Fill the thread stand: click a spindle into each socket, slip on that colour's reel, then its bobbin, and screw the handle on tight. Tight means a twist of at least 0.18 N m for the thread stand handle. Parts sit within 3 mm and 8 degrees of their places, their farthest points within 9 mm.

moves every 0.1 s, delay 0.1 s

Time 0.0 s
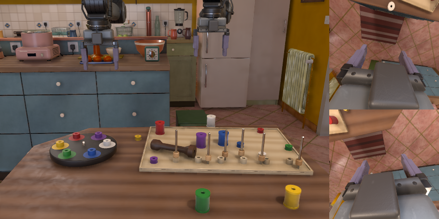C518 R446546510500600500400500497094e446499600 L542537525500600500400500498094e565501611

hold
B500500498
B500500492
B500501484
B500502477
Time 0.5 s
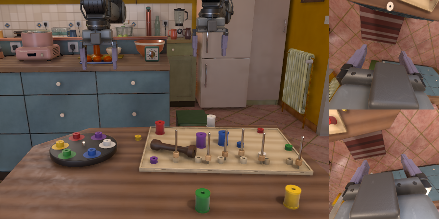C518 R444546511500600500400500499094e446499601 L540537525500600500400500499094e565501610

B500502469
B499502462
B499503455
B499504449
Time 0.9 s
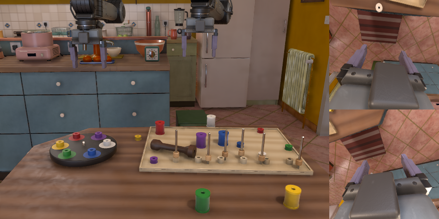C518 R430546520500600500401500511094e443499610 L527537522500600500401500511094e563501603

B500504443
B500504438
B500504433
B499504429
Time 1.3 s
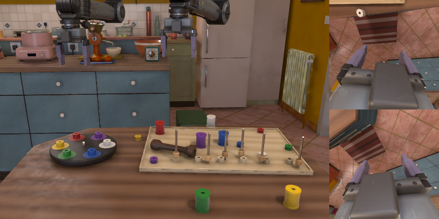C518 R411546537500600500404500529094e441499622 L507537520500600500405500530094e557501594

B499504425
B499505422
B500505420
B500505419
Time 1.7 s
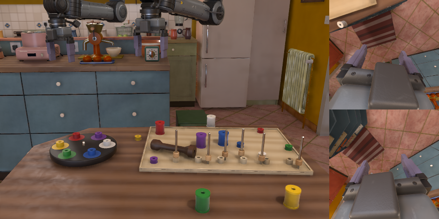C518 R393546563500600500414500551094e442499639 L482537524500600500415500552094e548501583

B499505419
B499505419
B499505420
B499505421
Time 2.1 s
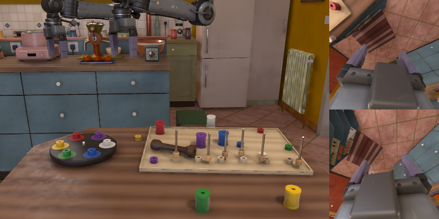C518 R381546595500600500430500571094e447499655 L457537534500600500430500572094e536501575

B500505424
B500505427
B499505431
B499504435
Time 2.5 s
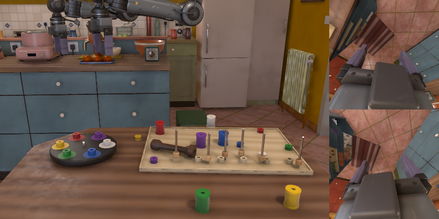C518 R376546624500600500448500585094e455499669 L437537548500600500448500586094e523501571

B500504440
B500503446
B499503452
B499503458
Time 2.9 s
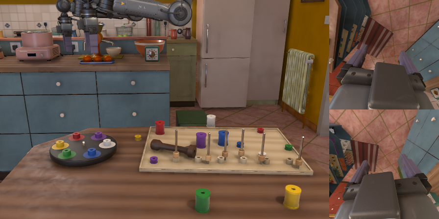C518 R378546645500600500462500592094e461499676 L426537561500600500462500593094e515501569

B500502465
B500502473
B500501481
B500501488
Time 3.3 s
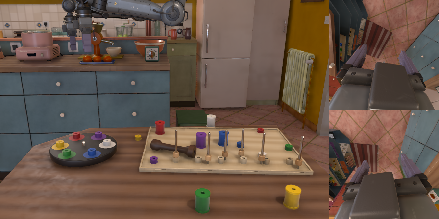C518 R380546658500600500471500596094e467499681 L420537569500600500472500596094e509501569

hold
hold
hold
hold
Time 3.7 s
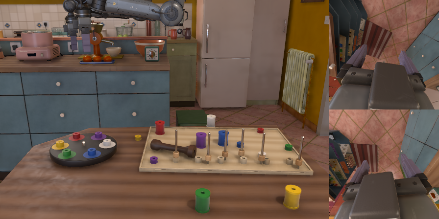C518 R381546660500600500472500596094e468499682 L419537570500600500473500596094e508501569

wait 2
Le500500506
L500500500500500500460
L504498494500500500460e503501505
L510496483499499500460e508501502
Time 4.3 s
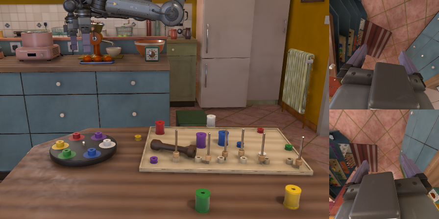C518 R381546660500600500472500596094e468499682 L419537571500600500473500596094e508501571

L517493472498496500500e513502498
L523490463496493500500e516503497
L526490459494490500460e518503492
L525490460493486500460
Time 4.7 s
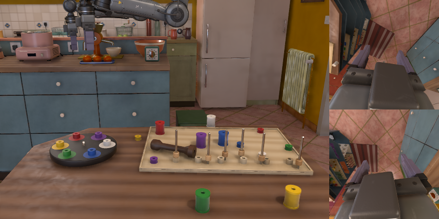C518 R381546660500600500472500596094e468499682 L427534557500600496465504594064e515502569

L522490462492485501460
L522490463491484502460
L521490465492484502500
L521491466493485502500
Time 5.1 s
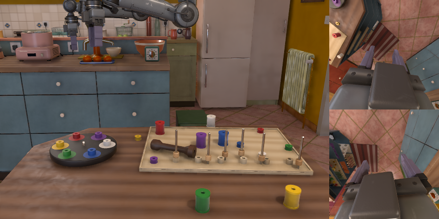C518 R381546660500600500472500596094e468499682 L438529540500599483444514582039e524502559

L520491466493485503500
L521491465493484503500
L521491465493484503500
L521491466494485504500
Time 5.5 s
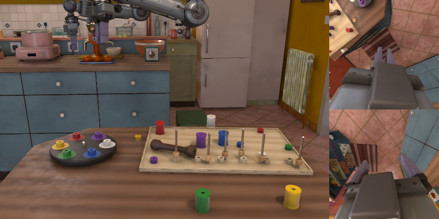C518 R381546660500600500472500596094e468499682 L445526526500597474428518567014e530501553

L521491467495485504500
L521491467495485504500
L520491466496485505500
L521491466497485505500
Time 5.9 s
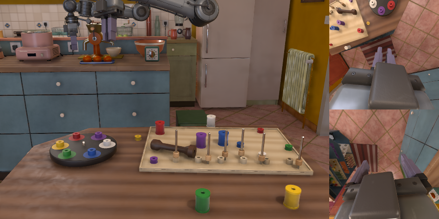C518 R381546660500600500472500596094e468499682 L455522511501594467413518547014e538499547

L521491467497485504500
L521491467497485504500
L521491467498485505500
L521491468499485505500e498501504
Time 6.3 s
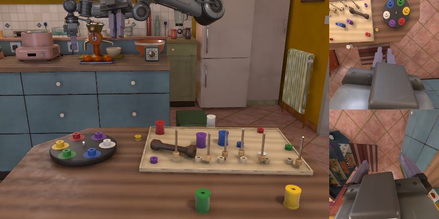C518 R381546660500600500472500596094e468499682 L465517494503593463403511521014e543497546

L521491468500485504500
L521492468501485504500
L521492467501485504500e488502498
L521491468501485504500e487501495
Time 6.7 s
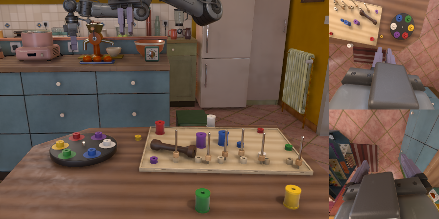C518 R381546660500600500472500596094e468499682 L474513479504594465400504498014e538498547

L521491469502485503500e488499490
L521491468502485503500
L521491468502485503500
L521491469503485502500
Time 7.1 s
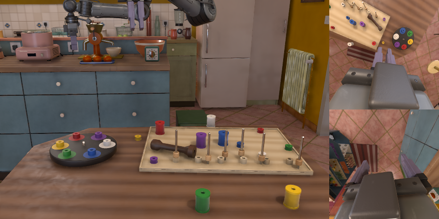C518 R381546660500600500472500596094e468499682 L483509465507595470403499475014e533498541

L521491469504485502500
L521491468504485502500
L522491467504485502500
L524490465503485501500
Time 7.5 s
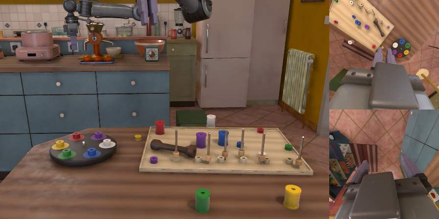C518 R381546660500600500472500596094e468499682 L493506451510597478412498453014e528493530

L525489463503487500500
L525489461502490500500
L521491467501494500500
L516493476
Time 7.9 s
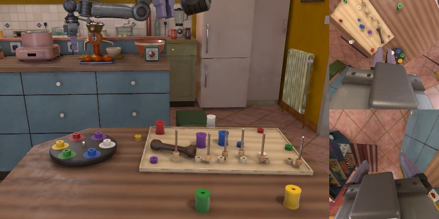C518 R381546660500600500472500596094e468499682 L504501434512598484421500438014e527485518

L509497487500499500500
L503499495
hold
L500500500
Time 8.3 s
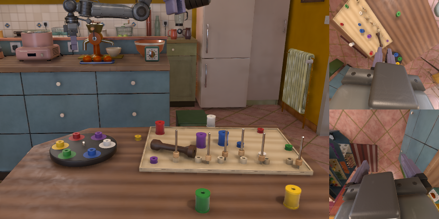C518 R381546660500600500472500596094e468499682 L507500429512598485422500437014e526483515

hold
R500501500 L500501500
R500505500e500505500 L500505500e499505501
R500510500e500510500 L500510500e499510500
R500514500e500515500 L500514500e500515500
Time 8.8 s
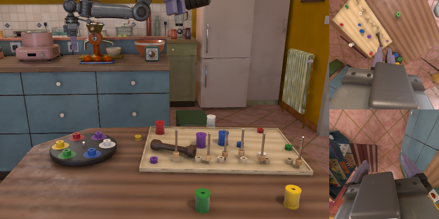C518 R381548660500600500472500596094e468501682 L507501429513598485422500437014e526486516

R500517500e500518500 L500517500e500518500
R500520500e500520500 L500521500e500520500
R500524500e501520500 L500524500e500521501
R500525500e501520500 L500525500e500521502
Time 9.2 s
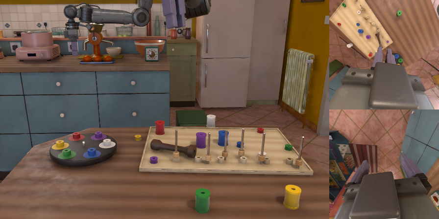C518 R381556660500600500472500596094e468510682 L507510429513598485422500437014e526494516

R500522500e500520500 L500522501e500521501
R500520500e500520500 L500519501e500520500
R500519500e500520500 L500519500e500520500
R500520500e500520500 L500520500e500520500
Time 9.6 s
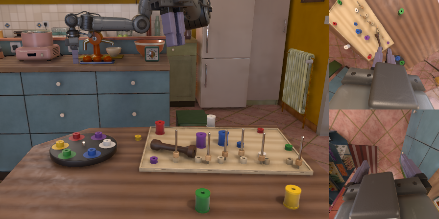C518 R381566660500600500472500596094e468519682 L507520429513598484422500437014e526504516

R500519500e500520500 L500520500e500520500
R500520500e500520500 L500520500e500520500
R500519500e500520500 L500519500e500520500
R500521500e500520500 L500520500e500520500
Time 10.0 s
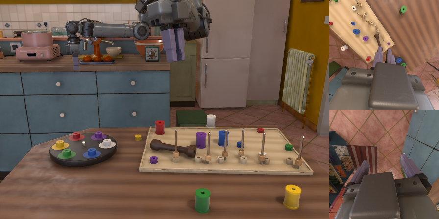C518 R381574660500600500472500596094e468525682 L507528429513598484422500437014e526510516

R500520500e500520500 L500520500e500520500
R500519500e500520500 L500519500e500520499
R500520500e500520500 L500520500e500520500
R500519500e500520500 L500519500e500520500
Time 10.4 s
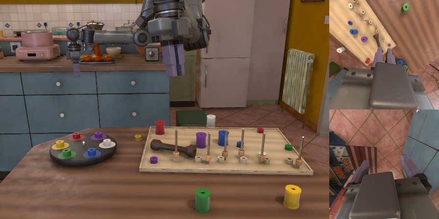C518 R381583660500600500472500596094e468534682 L507536429513598485422500437014e526519516

R500519500e500520500 L500520500e500520500
R500521500e500520500 L500521500e500520500
R500520500e500520500 L500519500e500520500
R500520500e500520500 L500520500e500520500
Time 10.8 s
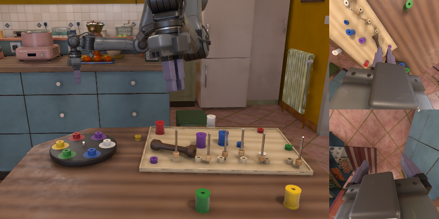C518 R381593660500600500472500596094e468545682 L507547429513598485422500437014e526530516

R500520500e500520500 L500520500e500520500
R500520500e500520500 L500520500e500520500
R500519500e500520500 L500520500e500520500
R500519500e500520500 L500520500e500520500
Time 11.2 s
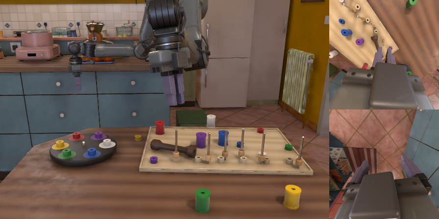C518 R381602660500600500472500596094e468554682 L507556429513598485422500437014e526539516

R500520500e500520500 L500519500e500520500
R500519500e500520500 L500519500e500520499
R500516500e500520500 L500516500e500519498
R500512500e500518500 L500512500e500517498
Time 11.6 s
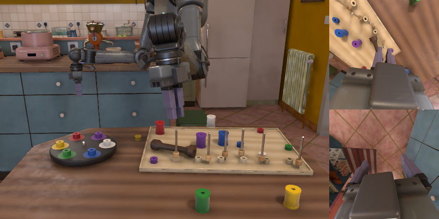C518 R381611660500600500472500596094e468563682 L507564429513598485422500437014e526548516

R500508500e500512500 L500508500e500511499
R500504500
L500501499
hold
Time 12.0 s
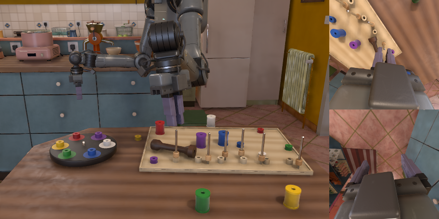C518 R381613660500600500472500596094e468566682 L507567429513598485422500437014e526551515

hold
hold
L500510500
L501520499500501500500
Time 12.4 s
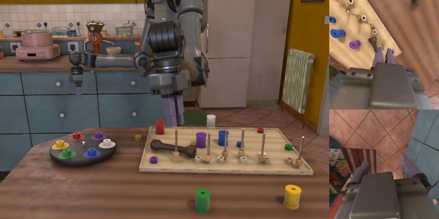C518 R381613660500600500472500596094e468566682 L507568429513598484422500437014e526551516

L501528500
L500530501
L500529500
L500525500500500500486
